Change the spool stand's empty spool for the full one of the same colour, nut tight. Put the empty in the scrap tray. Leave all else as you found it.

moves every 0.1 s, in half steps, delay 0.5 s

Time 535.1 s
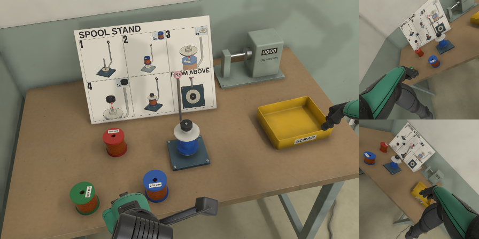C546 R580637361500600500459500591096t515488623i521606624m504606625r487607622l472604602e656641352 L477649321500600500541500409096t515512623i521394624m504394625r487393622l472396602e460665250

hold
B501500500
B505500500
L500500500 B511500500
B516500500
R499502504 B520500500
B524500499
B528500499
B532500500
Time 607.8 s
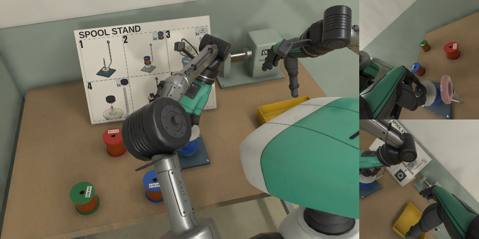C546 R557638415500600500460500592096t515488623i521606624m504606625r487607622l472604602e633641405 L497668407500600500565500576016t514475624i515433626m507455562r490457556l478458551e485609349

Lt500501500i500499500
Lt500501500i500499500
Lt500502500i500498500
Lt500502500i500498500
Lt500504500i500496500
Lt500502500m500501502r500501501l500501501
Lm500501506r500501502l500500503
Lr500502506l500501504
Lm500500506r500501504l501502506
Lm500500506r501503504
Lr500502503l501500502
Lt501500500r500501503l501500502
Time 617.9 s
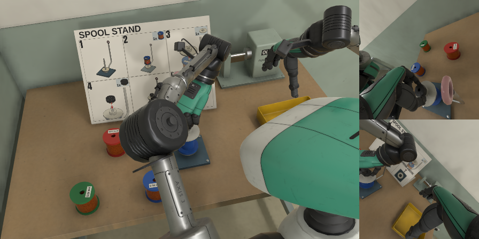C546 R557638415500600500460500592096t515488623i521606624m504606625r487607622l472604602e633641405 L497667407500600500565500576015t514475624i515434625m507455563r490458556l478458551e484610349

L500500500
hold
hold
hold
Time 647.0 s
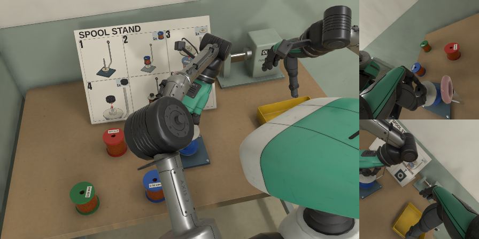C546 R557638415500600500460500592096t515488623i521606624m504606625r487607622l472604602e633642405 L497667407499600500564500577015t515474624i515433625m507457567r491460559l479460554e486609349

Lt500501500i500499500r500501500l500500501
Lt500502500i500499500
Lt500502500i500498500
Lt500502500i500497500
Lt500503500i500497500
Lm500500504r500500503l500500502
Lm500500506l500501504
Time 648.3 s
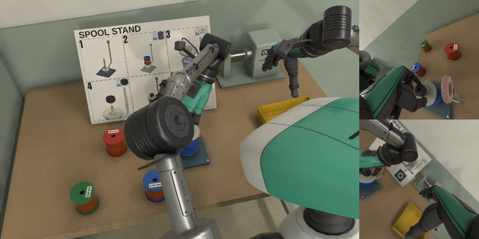C546 R557638415500600500460500592096t515488623i521606624m504606625r487607622l472604602e633642405 L497667407499600500564500577022t514479624i515428625m507457570r491460561l479461556e486609349

hold
L500500500500512500500m500499501
L500500500500536500500
L500498497500554500500
L501498499500562500500
L500498500500562500500
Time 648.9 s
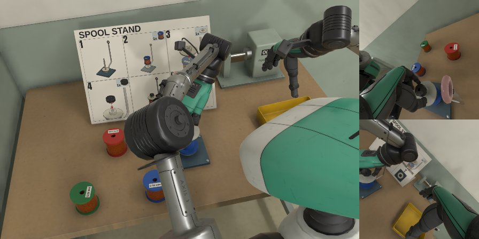C546 R557638415500600500460500592096t515488623i521606624m504606625r487607622l472604602e633642405 L497667407499600500564500577023t514479624i515427625m506457573r490460566l479461558e486609349

L500500500500562500500
L500500500500562500500
L501498499500562500500
L501498499500562500500
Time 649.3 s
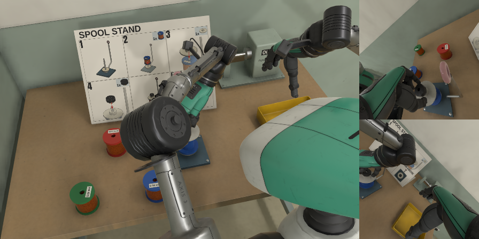C546 R557638415500600499460500592096t515488623i521606624m504606625r487607622l472604602e633642405 L497667407499600500580500560023t514479624i515427625m506456574r490460566l479461559e484606347

L501498499500562500500
L499500499500560500500
L499500499500560500500
L499500499500562500500
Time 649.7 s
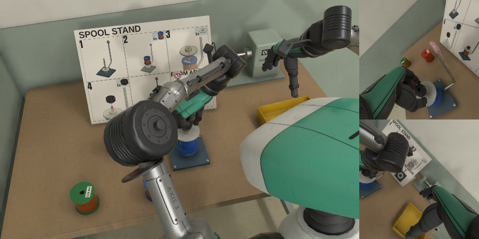C546 R557638415500600499460500592096t515488623i521606624m504606625r487607622l472604602e633642405 L497667408500600500599500517023t514479624i515427625m506456574r490460566l479461559e478603341

L501498499500562500500
L501498499500562500500
L500500500500560500500
L500500500500560500500
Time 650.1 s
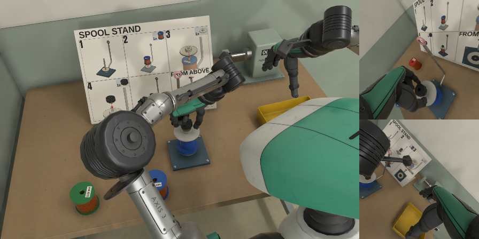C546 R557638415500600499460500592096t515488623i521606624m504606625r487607622l472604602e633642405 L497667407499600500596500471023t514479624i515427625m506456574r490460566l479461559e470602334

L499500499500562500500
L499498499500562500500
L500498500499562499500
L500500500499562499500
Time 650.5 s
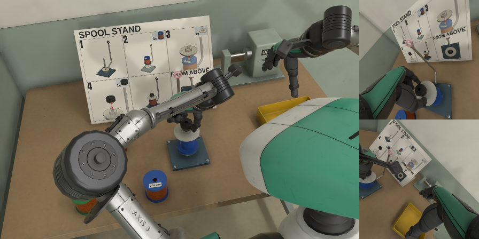C546 R557638415500600500460500592096t515488623i521606624m504606625r487607622l472604602e633642405 L497667407499600500572501431023t514479624i515427625m506456574r490460566l479461559e459605326

L499500499501562499500
L499500499501562499500
L499500499500562500500
L500500500500562500500
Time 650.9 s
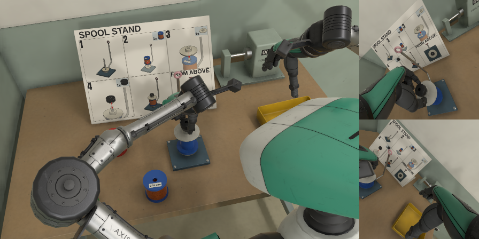C546 R557638415500600500460500592096t515488623i521606624m504606625r487607622l472604602e633642405 L497667407499600500534501406023t514479624i515427625m506456574r490460566l479461559e450612319

L500500500500562500500
L500500500500562500500
L500500500500550500500
L500500500500526500500
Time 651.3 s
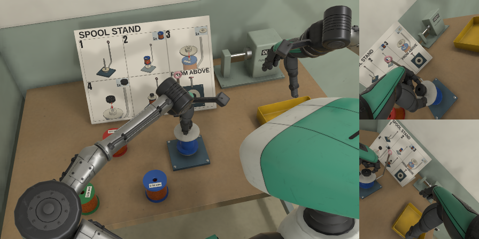C546 R557638415500600500460500592096t515488623i521606624m504606625r487607622l472604602e633642405 L497667407499600500488500401023t514479624i515427625m506456574r490460566l479461559e443621314

hold
hold
hold
hold
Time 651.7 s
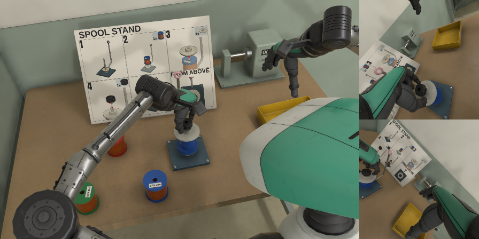C546 R557638415500600500460500592096t515488623i521606624m504606625r487607622l472604602e633642405 L497667407499600501445500416023t514479624i515427625m506456574r490460566l479461559e441628315

hold
hold
L501498499500502500500t501495500i500505500
hold
Lt501495500i500505500
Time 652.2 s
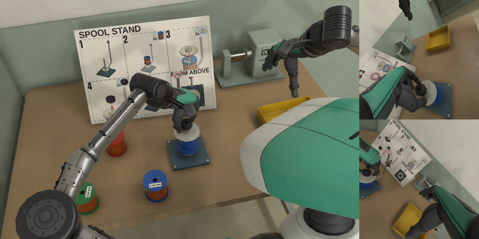C546 R557638415500600500460500592096t515488623i521606624m504606625r487607622l472604602e633641405 L497667407499600501436500423023t514479624i515427625m506456574r490460566l479461559e440630317

Lt500496500i500505500
Lt500500499i500501500
Lt500496499i500505499m500500499r500500499
Lt501492498i501509497m500500497r500500497l500500498
Lt501489498i502512497
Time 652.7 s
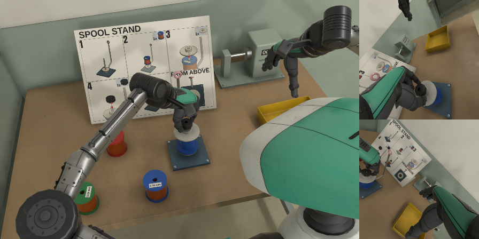C546 R557638415500600500460500592096t515488623i521606624m504606625r487607622l472604602e633642405 L497667407499600501436500424017t515475624i515431626m506456574r490460566l479461559e440630317

Lm500500497r500500497l501500497
Lt501489498m500500497r500500497
Li501511497m500500497r500500497l501499497
Lm500500497r500500497
Lm500500497r500500497l500500498
Lm500500497r500499497l500500498
hold
Lm500500497l500499498
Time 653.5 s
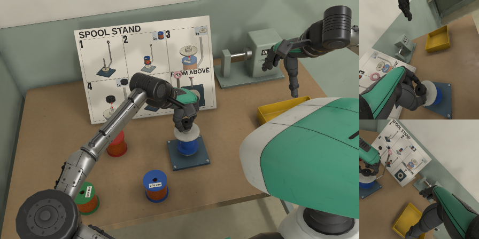C546 R557638415500600500460500592096t515488623i521606624m504606625r487607622l472604602e633642405 L497667407499600501436500424015t515474624i516433625m506456570r490460562l479461556e441630317

Lr499499498
L500498500500492500500
L500498500500480500500
L499498499500472500500m500499499r500498499l500499499
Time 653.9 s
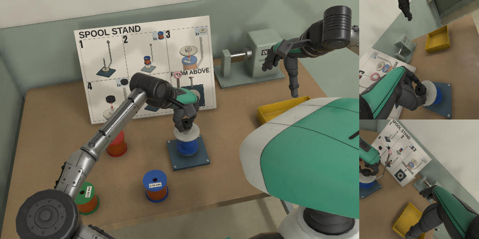C546 R557638415500600500460500592096t515488623i521606624m504606625r487607622l472604602e633642405 L497667407499600501436500424015t515474624i516433625m506456566r490460559l479460553e441630317

L499498499500470500500
L500498500500470500500
L500500500500468500500
L500498500500468500500
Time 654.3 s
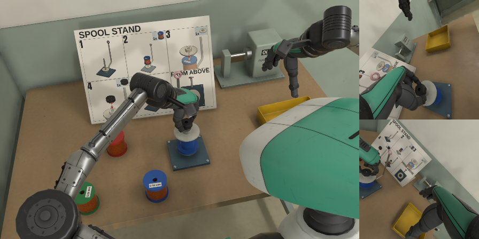C546 R557638415500600500460500592096t515488623i521606624m504606625r487607622l472604602e633642405 L497667407499600500437500422015t515474624i516433625m506456563r490459556l479459551e441630317

L500498500500470500500
L500500500501470501500
L500498500501468501500
L500498500500468500500
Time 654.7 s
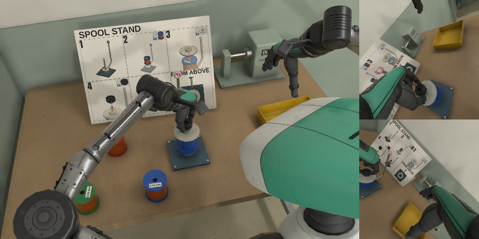C546 R557638415500600500460500592096t515488623i521606624m504606625r487607622l472604602e633642405 L497667407499600500455499411015t515474624i516433625m506455562r490457556l478458551e441627315

L500500500500470500500
L500500500500470500500
L500498500501470501500
L500498500501468501500
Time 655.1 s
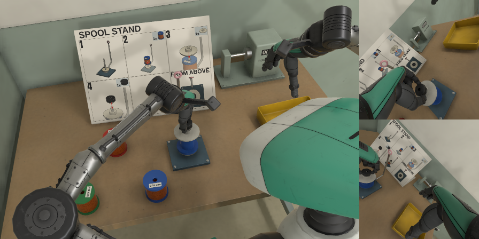C546 R557638415500600500460500592096t515488623i521606624m504606625r487607622l472604602e633642405 L497667407499600500480500402015t515474624i516433625m506455562r490457556l478458551e442624315

L500500500500468500500
L500500500500470500500
L500498500500470500500
L500498500500474500500
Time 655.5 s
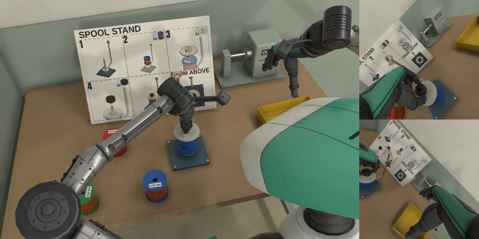C546 R557638415500600500460500592096t515488623i521606624m504606625r487607622l472604602e633642405 L497667407499600500500500400015t515474624i516433625m506455562r490457556l478458551e443622316

hold
hold
hold
L500500500500486500500
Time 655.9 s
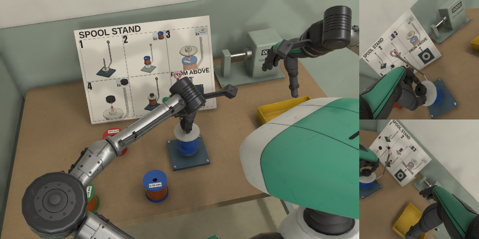C546 R557638415500600500460500592096t515488623i521606624m504606625r487607622l472604602e633642405 L497667407499600500523500403015t515474624i516433625m506455562r490457556l478458551e446619319

L500500500500456500500
L500500500501434501500
L501500499501426501500
L500498500500426500500
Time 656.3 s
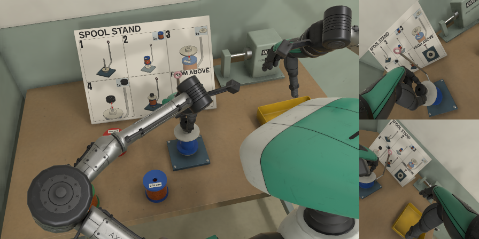C546 R557638415500600500460500592096t515488623i521606624m504606625r487607622l472604602e633642405 L497667407499600500535500406015t515474624i516433625m506455562r490457556l478458551e447618320

L500500500500426500500
L501500499500428500500
L500500500499432501500
L500500500499438501500
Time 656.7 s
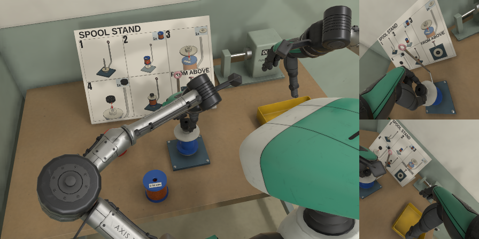C546 R557638415500600500460500592096t515488623i521606624m504606625r487607622l472604602e633642405 L497667407499600500559501419015t516474624i516433625m506455562r490457556l478458551e452615325

L500500500500440500500
L500500500500438500500
L500500500500436500500
L500500500500436500500
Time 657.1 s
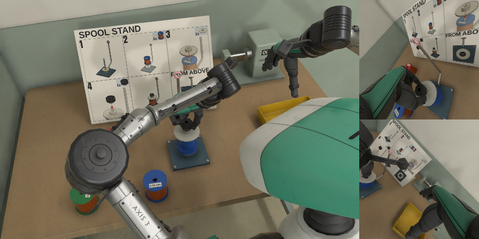C546 R557638415500600500460500592096t515488623i521606624m504606625r487607622l472604602e633642405 L497667407500600501592501462015t516474624i516433625m506455562r490457556l478458551e461612335

L500500500500436500500
L501498499500438500500
L500498500500440500500
L500498500500440500500
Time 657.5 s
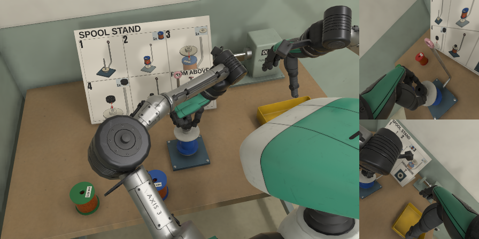C546 R557638415500600500460500592096t515488623i521606624m504606625r487607622l472604602e633641405 L497667407499600500600501508015t515474624i516433625m506455562r490457556l478458551e469613343

L500498500500456500500
L500498500500480500500
hold
hold
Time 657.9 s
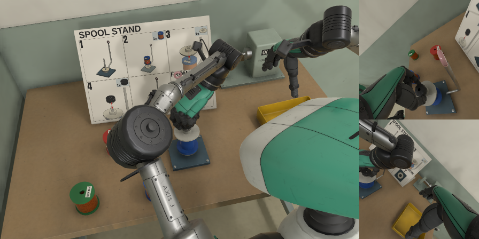C546 R557638415500600500460500592096t515488623i521606624m504606625r487607622l472604602e633641405 L497667407499600500585500553015t515474624i516433625m506455562r490457556l478458551e478612348

L500500500500500500500
hold
L500498500
Le508492497
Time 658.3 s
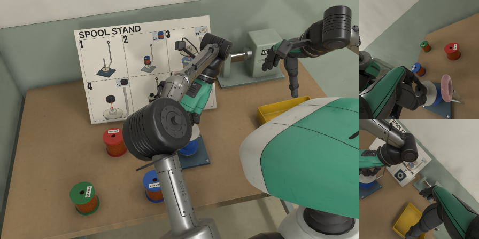C546 R557638415500600500460500592096t515488623i521606624m504606625r487607622l472604602e633642405 L497667407499600500564501577015t515474624i516433625m506455562r490457556l478458551e485610349

L500496497
L501496499
hold
L500498500
hold
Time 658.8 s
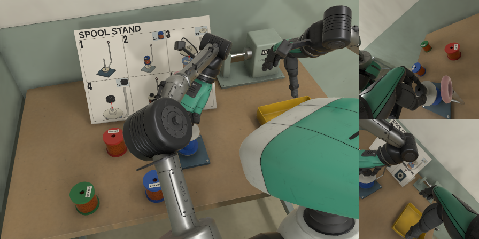C546 R557638415500600500460500592096t515488623i521606624m504606625r487607622l472604602e633642405 L497667407499600500564501577015t515474624i516433625m506455562r490457556l478458551e486609349

L500496500e506494497
L500496500
L500496500
hold
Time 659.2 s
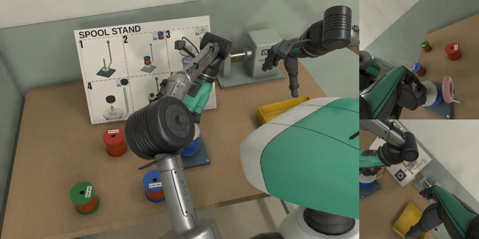C546 R557638415500600500460500592096t515488623i521606624m504606625r487607622l472604602e633642405 L497666407499600500564501577015t515474624i516433625m506455562r490457556l478458551e487608349

hold
L500498500
hold
hold
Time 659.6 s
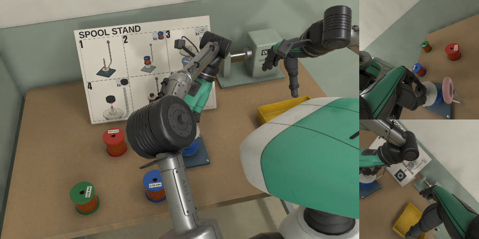C546 R557638415500600500460500592096t515488623i521606624m504606625r487607622l472604602e633641405 L497666407499600500564501577015t515474624i516433625m506455562r490457556l478458551e487608349

L500496500500502500500t500487496i501511497
L501494499500504500500t500486496i501512497
L501490499500506500500i502513497
L500488500500510500500
L499488499500514500500
L499488499500516500500
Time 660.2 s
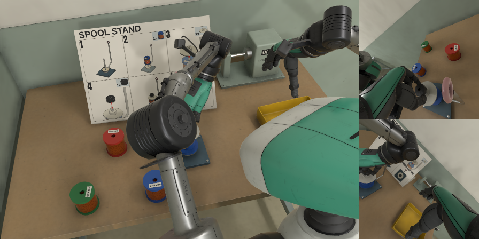C546 R557638415500600500460500592096t515488623i521606624m504606625r487607622l472604602e633641405 L497666408499600500564501577015t515474624i516433625m506455562r490457556l478458551e487608349

L500488500500522500500
L501486499500526500500e501482484
L500484497500530500500
L496482496501534501500
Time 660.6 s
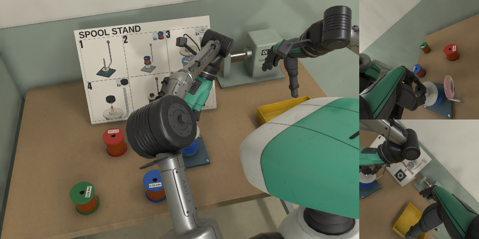C546 R557638415500600500460500592096t515488623i521606624m504606625r487607622l472604602e633641405 L497664408499600500567501574014t514473624i516433625m506455562r490457556l478458551e487607348

L493484493500536500500
L490486493500536500500
L484486493500534500500t502487497
L481486490500534500500
